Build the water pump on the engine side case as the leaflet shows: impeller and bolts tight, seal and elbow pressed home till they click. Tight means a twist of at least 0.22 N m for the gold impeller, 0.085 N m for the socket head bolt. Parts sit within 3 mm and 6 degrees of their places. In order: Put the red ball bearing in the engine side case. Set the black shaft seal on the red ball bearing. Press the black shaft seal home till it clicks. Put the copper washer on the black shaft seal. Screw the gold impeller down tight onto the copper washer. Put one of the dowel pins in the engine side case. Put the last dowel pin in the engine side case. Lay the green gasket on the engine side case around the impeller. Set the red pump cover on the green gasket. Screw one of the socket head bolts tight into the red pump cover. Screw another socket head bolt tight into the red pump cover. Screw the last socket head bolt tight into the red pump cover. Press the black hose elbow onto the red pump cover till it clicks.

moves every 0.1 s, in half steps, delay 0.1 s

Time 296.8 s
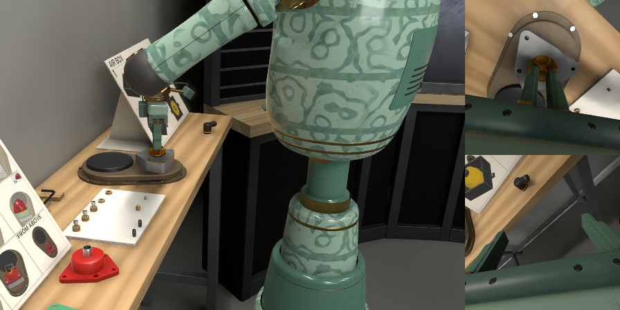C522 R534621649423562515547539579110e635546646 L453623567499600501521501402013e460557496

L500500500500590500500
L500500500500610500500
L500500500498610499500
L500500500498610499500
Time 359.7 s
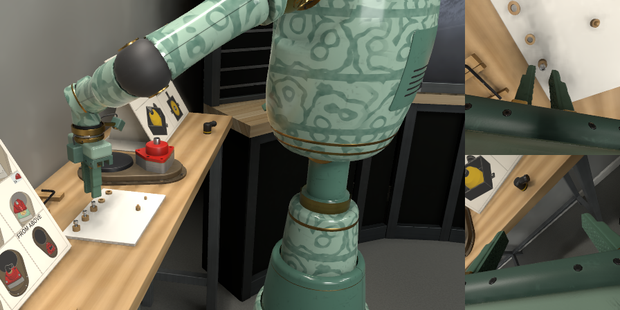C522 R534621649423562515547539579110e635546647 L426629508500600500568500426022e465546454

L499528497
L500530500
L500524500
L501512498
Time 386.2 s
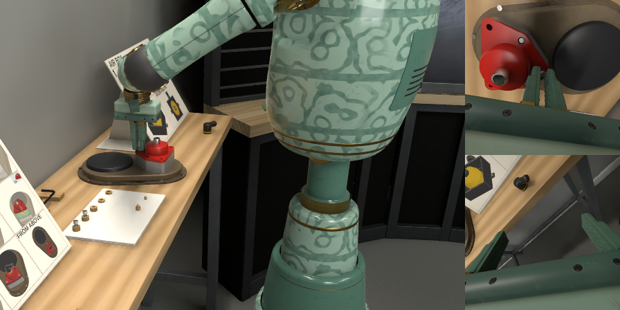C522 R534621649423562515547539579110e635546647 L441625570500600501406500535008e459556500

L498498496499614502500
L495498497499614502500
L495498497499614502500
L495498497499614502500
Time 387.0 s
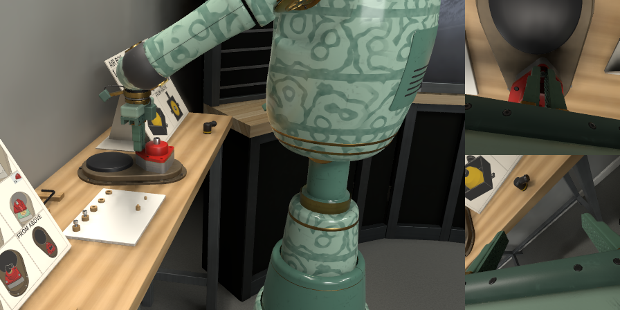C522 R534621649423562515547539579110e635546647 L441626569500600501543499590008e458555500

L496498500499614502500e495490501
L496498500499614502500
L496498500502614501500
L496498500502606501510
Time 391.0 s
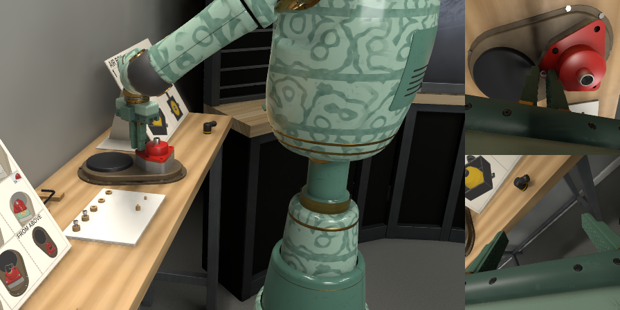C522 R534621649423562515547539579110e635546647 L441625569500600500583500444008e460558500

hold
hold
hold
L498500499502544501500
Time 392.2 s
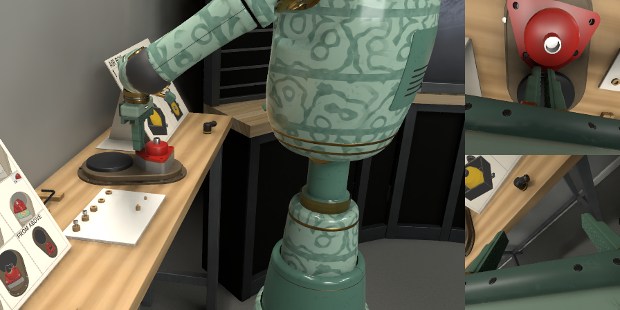C522 R534621649423562515547539579110e635546647 L441625569499600501461501408007e459557500

L499498497500552500500
L499498497498538499500
L499498497497536501500
L499498497499536502500
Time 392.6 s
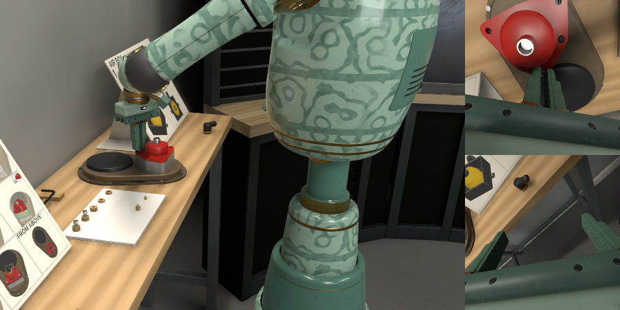C522 R534621649423562515547539579110e635546647 L441625570500600501429500430007e459557500

L499498497500538500500
L499498497500552500500
L498498496500566500500
L498498496499572502500
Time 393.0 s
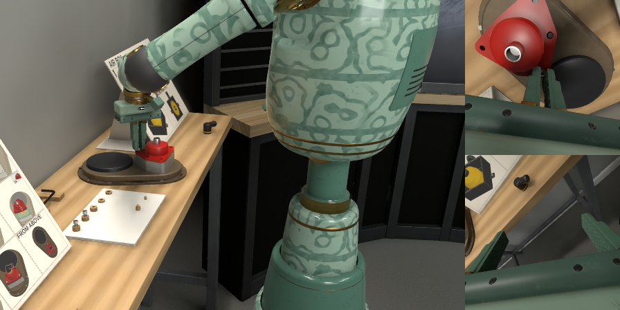C522 R534621649423562515547539579110e635546647 L441625570499600501409500458007e459556500

L498498496499574502500
L498498496499576502500
L498498496497572501500
L498498496497554501500
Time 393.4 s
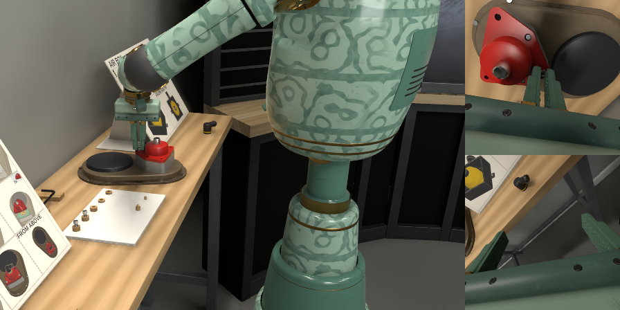C522 R534621649423562515547539579110e635546647 L441625570500600501401499511007e459556500

L498498496499536502500
L498498496499526502500
L498498496499524502500
L498498496499524502500
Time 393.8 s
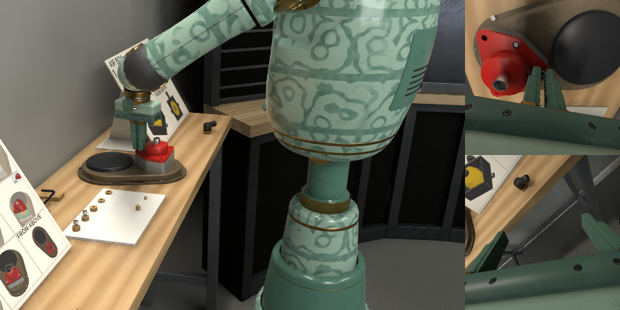C522 R534621649423562515547539579110e635546647 L441625570499600501407499537007e458556500

L498498496500528500500
L497498498500546500500
L497498498499562502500
L495498497499572502500
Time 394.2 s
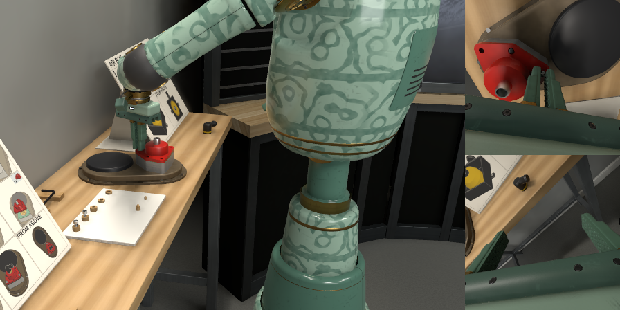C522 R534621649423562515547539579110e635546647 L441625570500600501421499561007e458556500

L495498497499574502500
L495498497499574502500
L495498497499574502500
L495498497499576502500
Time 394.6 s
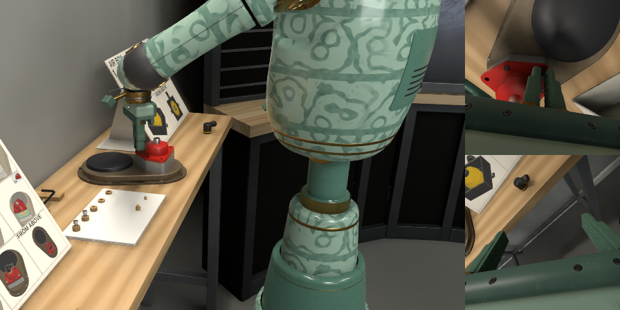C522 R534621649423562515547539579110e635546647 L441625569500600501464499593007e458555500

L495498497499576502500
L497498498499576502500
L497498498499574502500
L496498500499576502500
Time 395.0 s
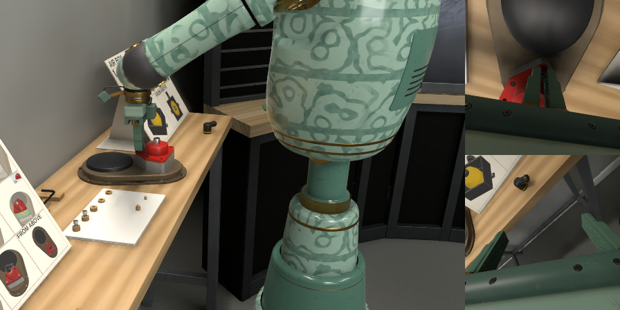C522 R534621649423562515547539579110e635546647 L441625569500600500518500598007e458555500

L496498500502572501500
L496498500502554501500
L500500500500494500500
hold
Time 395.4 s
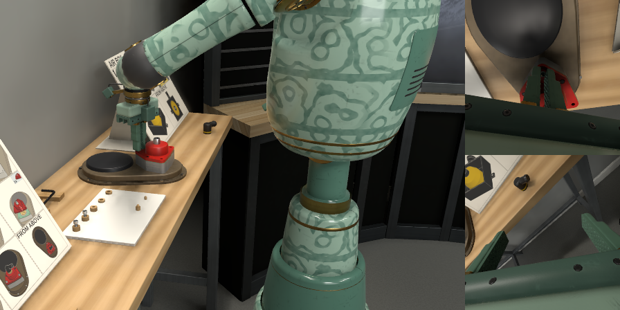C522 R534621649423562515547539579110e635546647 L441625569500600501556500583008e458555500

hold
hold
hold
L500500500500524500500
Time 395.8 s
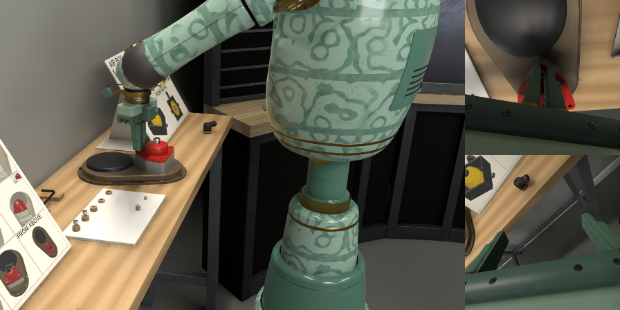C522 R534621649423562515547539579110e635546647 L441625569500600500547500588007e458555500

L500500500500546500500
L500500500500538500500
hold
hold
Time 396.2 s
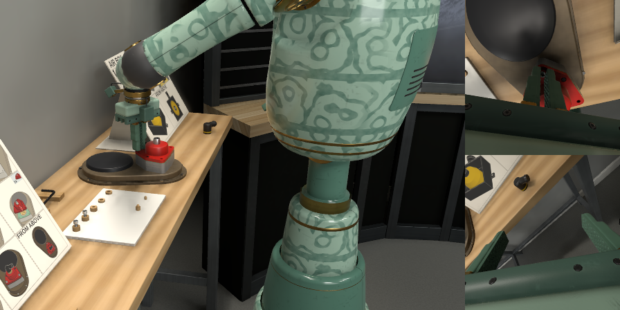C522 R534621649423562515547539579110e635546647 L441625569500600500565500576007e458554500

hold
L501500498500500500510
L501500498500500500505
hold
hold
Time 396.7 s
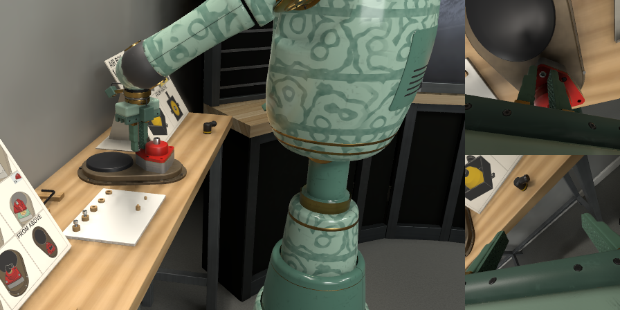C522 R534621649423562515547539579110e635546647 L441625569500600500565500576012e458555500

hold
hold
L500470500
L500440493500496500509
L491434464500476500500
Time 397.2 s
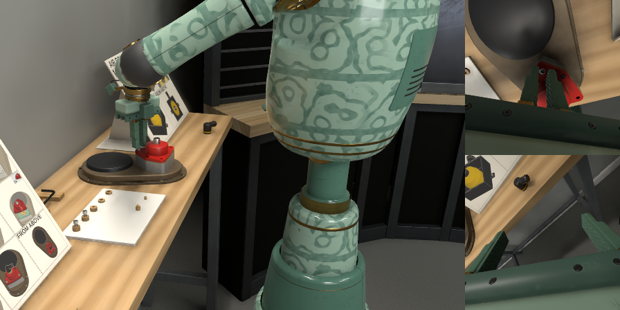C522 R534621649423562515547539579110e635546647 L441619569500600500565500576022e456552498

L482452432500456500500
L476476410500446500500
L475498400500442500500
L475512397498442499500
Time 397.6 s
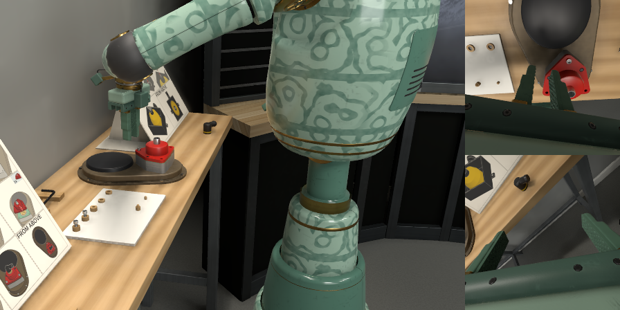C522 R534621649423562515547539579110e635546647 L437614552499600501534500594021e454547482

L475516397498444499500
L476516398500444500500
L476516398500444500500
L475516397500444500500
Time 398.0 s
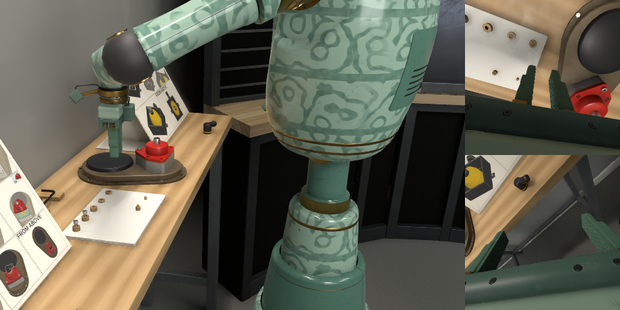C522 R534621649423562515547539579110e635546647 L432617531499600501493499600021e457544465

L475516397500444500500
L476518398500444500500
L477520401500444500500
L475526404498446499500
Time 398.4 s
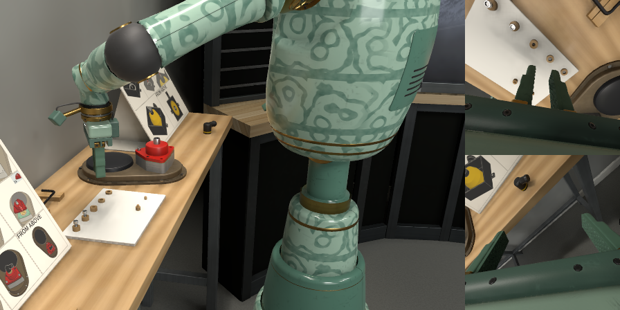C522 R534621649423562515547539579110e635546647 L427621509499600501454499589021e462539452

L480530416498452499500
L487534444500466500500
L494534471499484502500
L499522490
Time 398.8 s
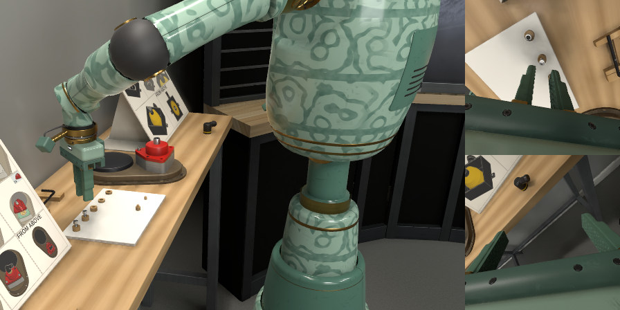C522 R534621649423562515547539579110e635546647 L424628497500600500433500574021e465538448

L499506497500500500500
L500500500
hold
L502502501
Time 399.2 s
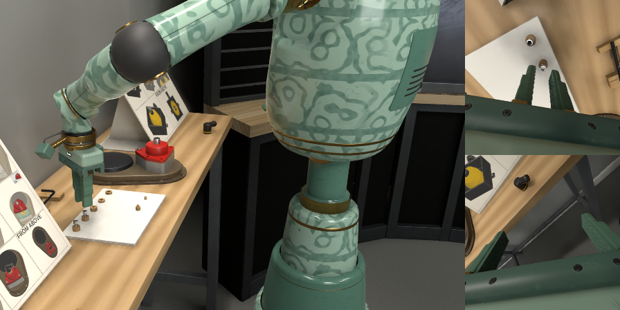C522 R534621649423562515547539579110e635546647 L424629496500600500433500574021e465539448

L501516503
L501530505
L502532504
L500524500
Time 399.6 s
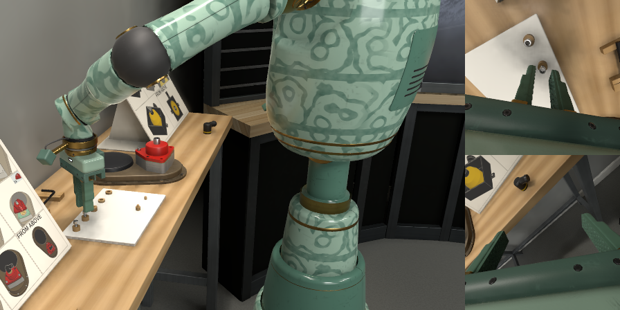C522 R534621649423562515547539579110e635546647 L424634497500600500433500574021e465542450

L500514500
hold
hold
hold
L500498500500498500478
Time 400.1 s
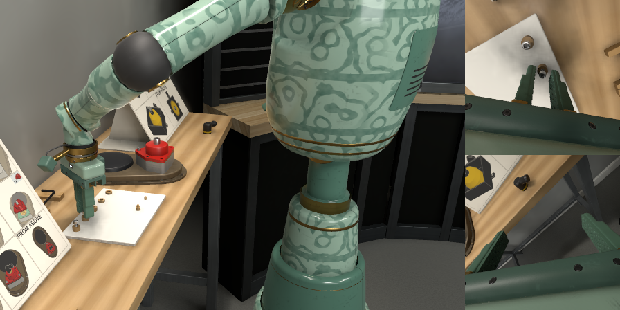C522 R534621649423562515547539579110e635546647 L424636497500600500433500574021e465543451

hold
L500498500500500500500
hold
hold
hold
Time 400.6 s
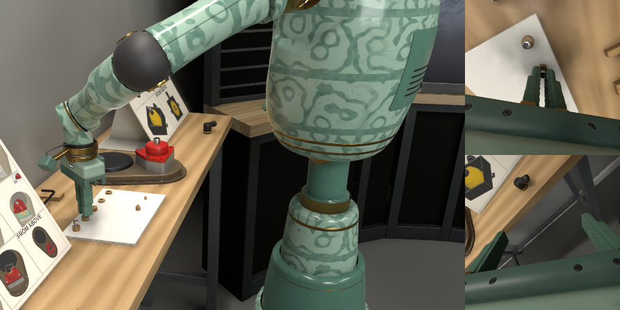C522 R534621649423562515547539579110e635546647 L424636497500600500432500574008e465543451

L500468500500498500500
L502434501500488500500
L505408507500458500500
L513404521500428500500
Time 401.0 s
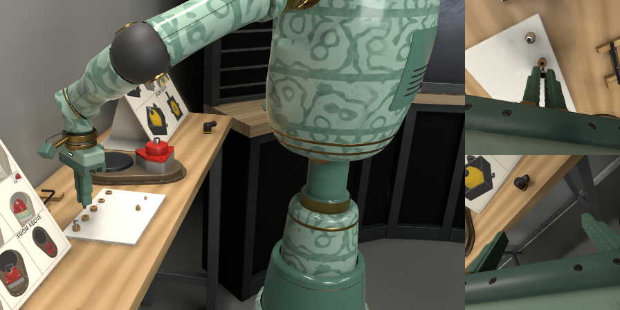C522 R534621649423562515547539579110e635546647 L424625498499600500424499565008e465537447

L526416547501410498500
L542438571501406498500
L551464588501406498500
L554482594501406498500
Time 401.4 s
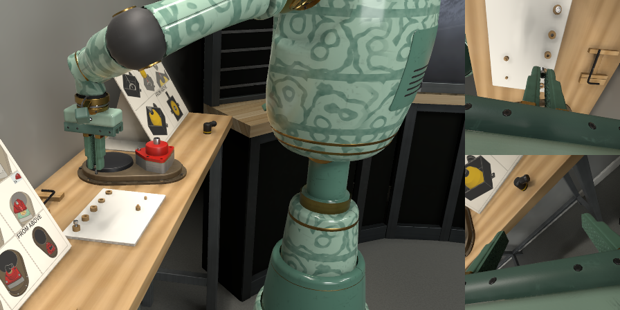C522 R534621649423562515547539579110e635546647 L432611511499600500400499504008e463534448

L555492597501406498500
L556494598500404500500
L556496595500406500500
L556496595500406500500
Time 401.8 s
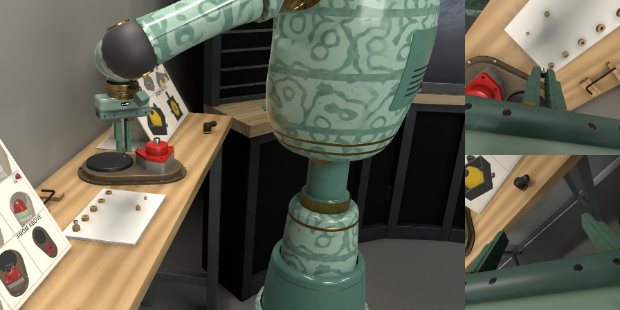C522 R534621649423562515547539579110e635546647 L443610531499600500420499440008e458541461

L556498595501406498500
L555506592501408498500
L548524584500410500500
L540542570502416501500
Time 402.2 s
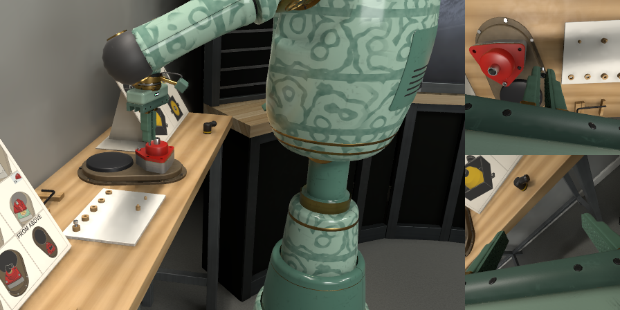C522 R534621649423562515547539579110e635546647 L454612550500600499474499404008e455548478

L526548543502442501500
L510544515502470501500
L502528501502488501500
hold
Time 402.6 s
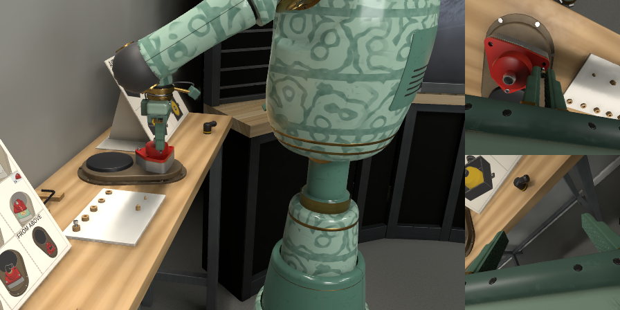C522 R534621649423562515547539579110e635546647 L457620556499600500502500400008e457553484

hold
hold
L501500498
L502504497
